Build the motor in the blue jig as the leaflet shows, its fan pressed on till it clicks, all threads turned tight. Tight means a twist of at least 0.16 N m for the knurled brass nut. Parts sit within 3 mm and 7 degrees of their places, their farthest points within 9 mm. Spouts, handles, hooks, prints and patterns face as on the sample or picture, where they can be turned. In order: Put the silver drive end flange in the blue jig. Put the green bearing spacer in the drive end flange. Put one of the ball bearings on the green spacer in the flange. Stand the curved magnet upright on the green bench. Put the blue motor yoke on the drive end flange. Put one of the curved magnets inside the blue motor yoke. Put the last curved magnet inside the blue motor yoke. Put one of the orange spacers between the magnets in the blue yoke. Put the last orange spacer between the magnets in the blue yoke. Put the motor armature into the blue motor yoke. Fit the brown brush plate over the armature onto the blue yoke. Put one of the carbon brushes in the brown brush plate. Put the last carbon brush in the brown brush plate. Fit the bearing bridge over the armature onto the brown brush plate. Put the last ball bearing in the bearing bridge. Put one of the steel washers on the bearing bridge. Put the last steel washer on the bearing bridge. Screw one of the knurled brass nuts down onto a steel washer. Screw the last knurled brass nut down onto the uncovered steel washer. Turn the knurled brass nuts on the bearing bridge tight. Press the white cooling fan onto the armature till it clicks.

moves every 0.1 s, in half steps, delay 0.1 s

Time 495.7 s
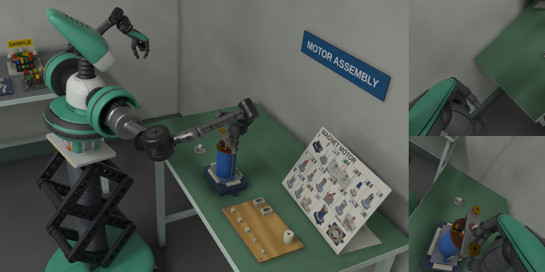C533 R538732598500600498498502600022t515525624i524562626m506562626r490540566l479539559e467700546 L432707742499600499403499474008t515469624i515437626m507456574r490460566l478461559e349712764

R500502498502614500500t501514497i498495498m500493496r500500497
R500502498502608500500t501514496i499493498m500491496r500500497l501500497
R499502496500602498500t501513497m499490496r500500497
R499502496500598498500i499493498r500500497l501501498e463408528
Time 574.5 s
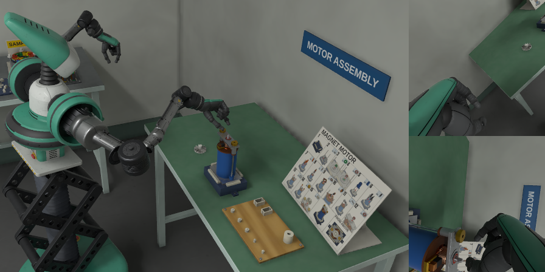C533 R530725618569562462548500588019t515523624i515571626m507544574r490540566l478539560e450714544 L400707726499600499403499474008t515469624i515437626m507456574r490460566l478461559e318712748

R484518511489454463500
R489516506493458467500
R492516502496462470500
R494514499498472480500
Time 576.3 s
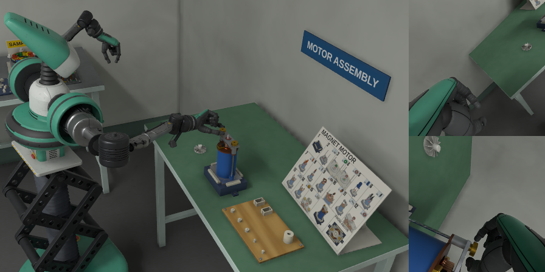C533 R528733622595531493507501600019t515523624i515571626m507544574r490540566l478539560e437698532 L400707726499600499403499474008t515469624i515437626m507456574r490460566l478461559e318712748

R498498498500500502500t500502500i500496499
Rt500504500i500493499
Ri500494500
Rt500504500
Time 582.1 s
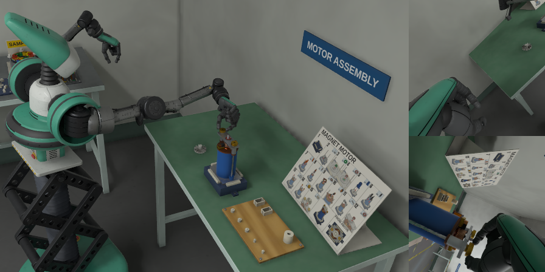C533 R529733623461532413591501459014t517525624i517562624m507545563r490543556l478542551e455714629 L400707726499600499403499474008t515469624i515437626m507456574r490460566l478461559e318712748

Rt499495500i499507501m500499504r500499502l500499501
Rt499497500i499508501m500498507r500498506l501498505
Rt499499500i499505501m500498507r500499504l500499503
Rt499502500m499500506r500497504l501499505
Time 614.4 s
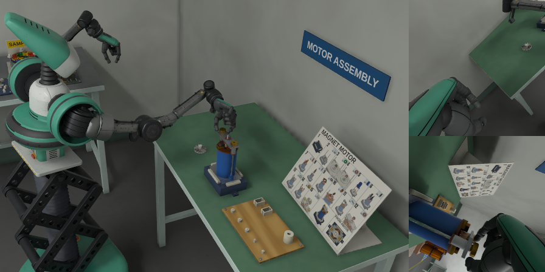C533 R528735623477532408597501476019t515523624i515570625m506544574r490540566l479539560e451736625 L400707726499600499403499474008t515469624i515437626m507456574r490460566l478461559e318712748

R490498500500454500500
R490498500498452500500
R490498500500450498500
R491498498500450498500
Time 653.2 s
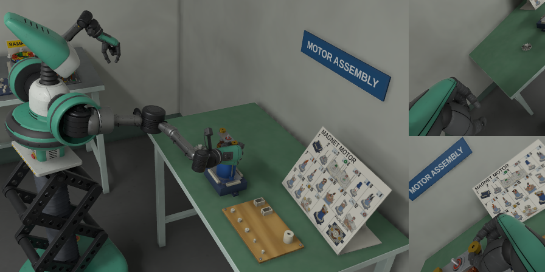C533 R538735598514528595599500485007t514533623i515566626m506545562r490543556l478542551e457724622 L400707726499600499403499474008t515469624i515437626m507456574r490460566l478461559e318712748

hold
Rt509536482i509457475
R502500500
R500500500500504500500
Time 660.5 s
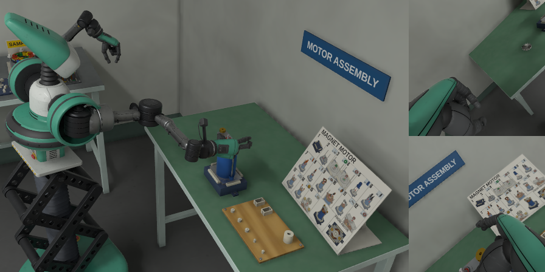C533 R538728598527529592596501471096t515489623i524603625m506606625r490540566l479539559e454720630 L400707726499600499403499474008t515469624i515437626m507456574r490460566l478461559e318713748

R482444534481514516500t500512500i500490499m500488500e470526532
R471456559477516519500t500511500i500491499m500488500e454552537
R462478579475516519500t500512500i500488500m500488500e444572535
R457500592475516519500t500515500i500487500m500488500e436582529
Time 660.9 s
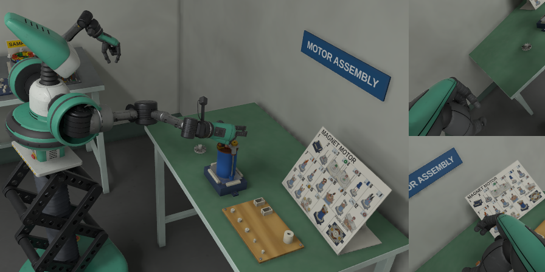C533 R535718605531545584592507462067t515508624i524589625m506591625r490540566l479539559e448725636 L400707726499600499403499474008t515469624i515437626m507456574r490460566l478461559e318712748

R456512598477516519500t500512500i500487500m500488500e436584519
R454518601479514518500i500489500m500488500e444578505
R453520603478514521500t500502500i500495500m500495500e455568490
R453518603478514521500t500501500i500496500m500495500e470556481
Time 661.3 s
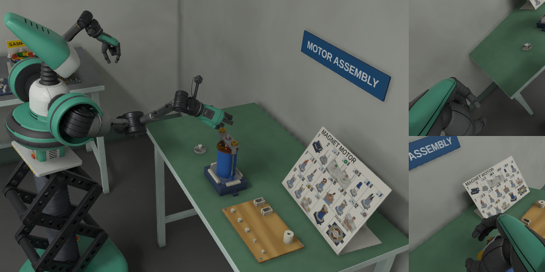C533 R526721625533564570585512448036t515523625i524573625m506575625r490540566l479539559e434742641 L400707726499600499403499474008t515469624i515437626m507456574r490460566l478461559e318713748

R455518603477514519500t501504499m500498499e485542476
R455520603478514521500t501514497i499493499m500493498r500500498l500500498e501528475
R457522602478514521500t500502500i500499500m500499500r499500500l500500501e516512477
R460530596476514521500t499496501i500501500m500500501r500500501l500500501e524500479
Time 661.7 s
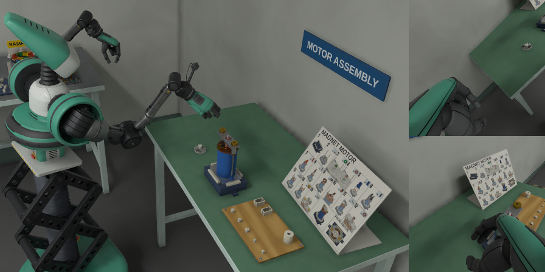C533 R516726647530579553576513436025t516528624i523568625m506570624r490540566l479539559e430752636 L400707726499600499403499474008t515469624i515437626m507456574r490460566l478461559e318713748

R464542585476514523500r500500501e521490492
R473558569476516523500e497486517
R481574551474516523500i500501500e477486531
R490588533474516521500e478494523
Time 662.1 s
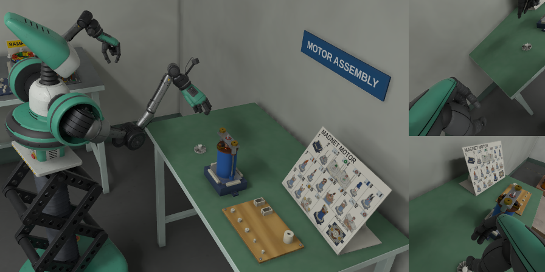C533 R508736664523591534565512425029t514525624i523569625m506570625r490540566l478539560e432752635 L400707726499600499403499474008t515469624i515437626m507456574r490460566l478461559e318713748

R497598517475516519500
R502608508478516521500
R503608506478516521500
R503600506477514519500e512492498
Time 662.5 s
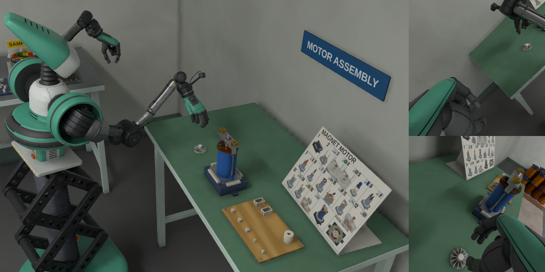C533 R506757668510598514554507416030t514524624i523570625m506570625r490540566l478539560e429751638 L400707726499600499403499474008t515469624i515437626m507456574r490460566l478461559e318713748

R503588504481512516500e519490494
R502564502487508509500e518496490
R500540500e512502488
R500516498e506504491
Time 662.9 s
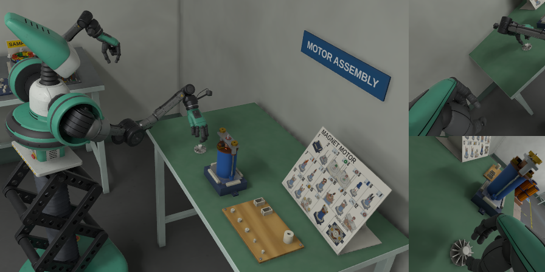C533 R506776668500600500545500411030t514524624i523570625m506570625r490540566l478539560e432750637 L400707726499600499403499474008t515469624i515437626m507456574r490460566l478461559e318713748

R500504498
R498500500500500502500
hold
hold
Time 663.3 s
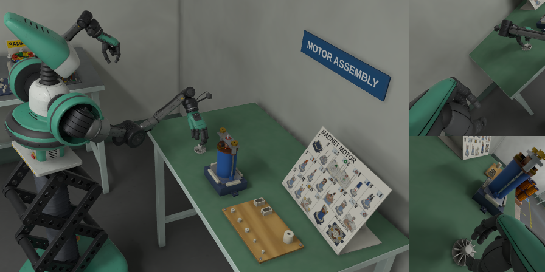C533 R506779668499600499545500411030t514524624i523570625m506570625r490540566l478539560e433750636 L400707726499600499403499474008t515469624i515437626m507456574r490460566l478461559e318712748

R502508498
R504518497e504506491
R503528495498502498500e509508486
R503530495e511508486
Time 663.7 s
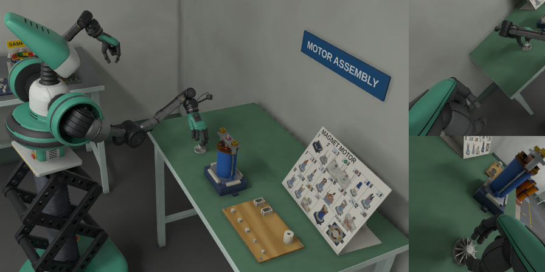C533 R507780668499600499545500411030t514524624i523570625m506570625r490540566l478539560e433750636 L400707726499600499403499474008t515469624i515437626m507456574r490460566l478461559e318712748

R500524498e508506488
R500514500e506502491
Re503500495
Rt501499500
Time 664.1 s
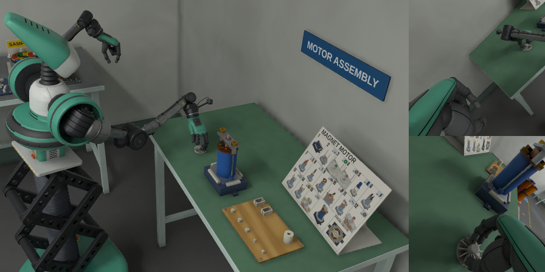C533 R507785667500600498544499410030t514525624i523570625m506570625r490540566l478539560e435751633 L400707726499600499403499474008t515469624i515437626m507456574r490460566l478461559e318712748

hold
hold
R500502500t500505500i500496500m500495500
hold
Ri500496500m500495500
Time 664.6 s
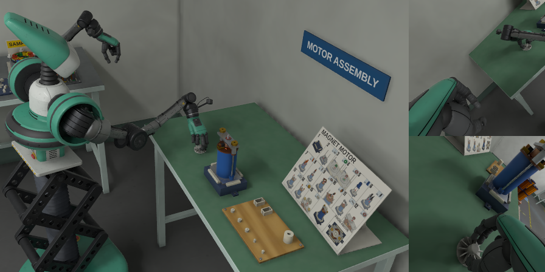C533 R507785667500600499544499410028t515525624i523569625m506568625r490540566l478539560e435751633 L400707726499600499403499474008t515469624i515437626m507456574r490460566l478461559e318712748

Rt500505500i500496500m500500499
Rt500504500i500496500m500501500
Rt500505500i500496500
Rt500506499i500496500
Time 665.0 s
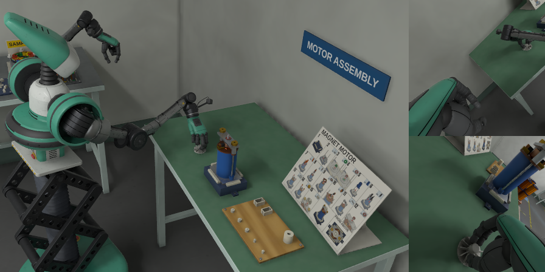C533 R507785668500600499545499410020t515529625i524563625m506566625r490540566l478539560e435751633 L400707726499600499403499474008t515469624i515437626m507456574r490460566l478461559e318712748

Rt500507499i500496500
Rt500506500i500495500
Ri500501500
Rt501506498i499498499m500497499
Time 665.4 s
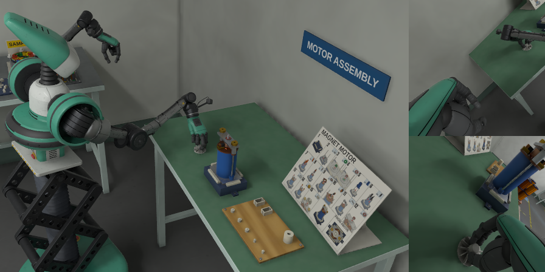C533 R507785668500600499544499410014t515533625i524559626m506566625r490540566l478539560e435751633 L400707726499600499403499474008t515469624i515437626m507456574r490460566l478461559e318712748

Rt502515494i499493497m500493497r500500497l501500498
Rt503522490i498487495m499489495
Rt503522490i498487495m499490496r500500497l501500497
Rt503522491r500500497
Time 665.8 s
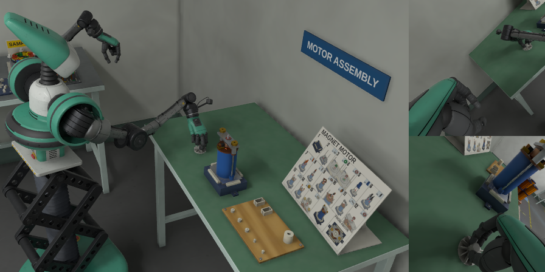C533 R507786667500600499544499410009t515537624i524559625m506563624r490540564l479539558e435751633 L400707726499600499403499474008t515469624i515437626m507456574r490460566l478461559e318712748

Rr500500497l501500497
Rr500500497
Rr500500497l500500498
Rr500501497l500500498
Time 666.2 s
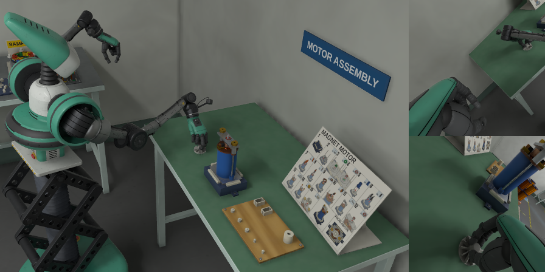C533 R507786667500600498545499410008t514537623i524557624m505563624r490540561l479539555e435751633 L400707726499600499403499474008t515469624i515437626m507456574r490460566l478461559e318712748

R500498498
R500496498r500501498l500501498
R500492500
R500490500
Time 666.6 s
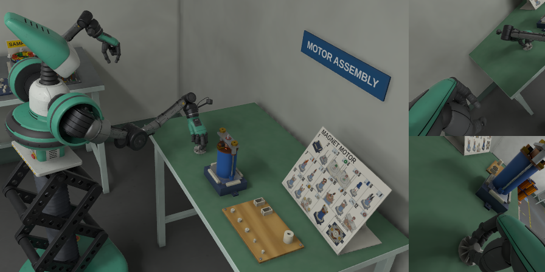C533 R507785667500600498544499410007t514537623i524557624m505563624r490540558l479540553e435752633 L400707726499600499403499474008t515469624i515437626m507456574r490460566l478461559e318712748

R500488500m500490496r499501499l500501499
R500486500
R500486500e496496509
R500490500r500502499l500501500e492498512
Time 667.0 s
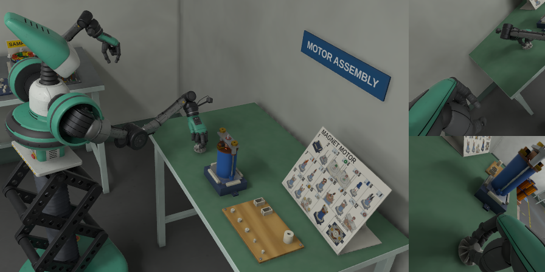C533 R507783667500600498544499410007t514537623i524557624m505563624r490541556l478541551e435751633 L400707726499600499403499474008t515469624i515437626m507456574r490460566l478461559e318712748

R500494500
hold
hold
hold
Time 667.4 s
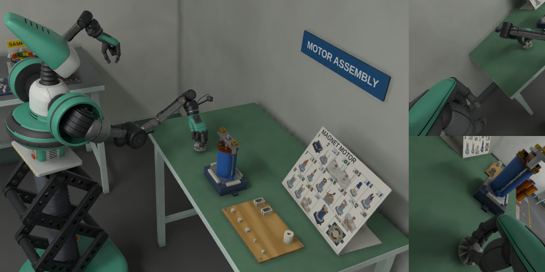C533 R507782667500600499544499410007t514537623i524557624m505563624r490543556l478542551e434751634 L400707726499600499403499474008t515469624i515437626m507456574r490460566l478461559e318713748

R500488500e495496507
R500472500500498500500e491494514
R498448500500494500500e484488523
R500426498500490500500e481480530
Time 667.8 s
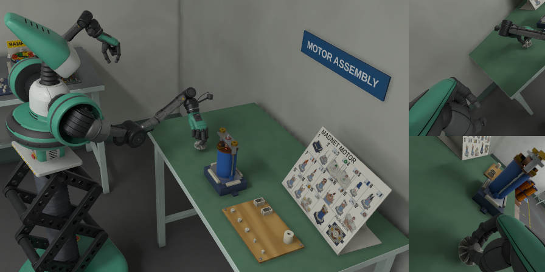C533 R507778667500600499546499411007t514537623i524557624m505563624r490543556l478542551e433750636 L400707726499600499403499474008t515469624i515437626m507456574r490460566l478461559e318713748

R501408496500490500500e484470534
R502400491498488500500e490466533
R508400480498488500500e498466523
R518404466500488498500e507470513
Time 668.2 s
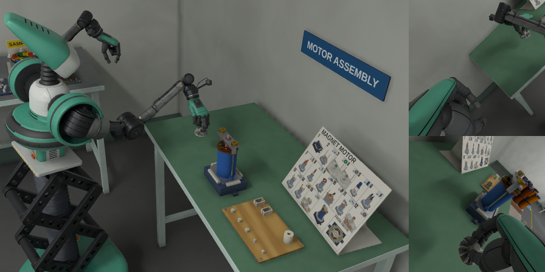C533 R508758666499600499553499415007t514538623i524557624m505563624r490543556l478542551e430744642 L400707726499600499403499474008t515469624i515437626m507456574r490460566l478461559e318713748

R525412448500486498500e516478501
R530424435500486500500e527484491
R535432428500488500500e535486481
R538438425500488500500e540488474
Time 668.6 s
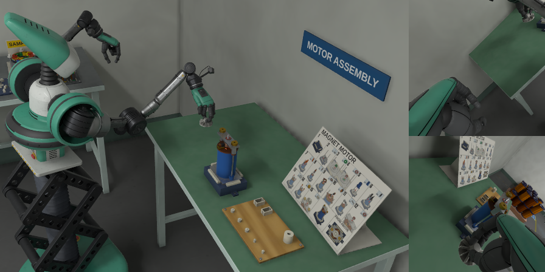C533 R513740655499600499561500421007t514538623i524557624m505563624r490543556l478542551e434739643 L400707726499600499403499474008t515469624i515437626m507456574r490460566l478461559e318713748

R538440421500488498500e543486471
R538442421498488498500e544482467
R538440421498488498500e546476465
R538440421500488500500
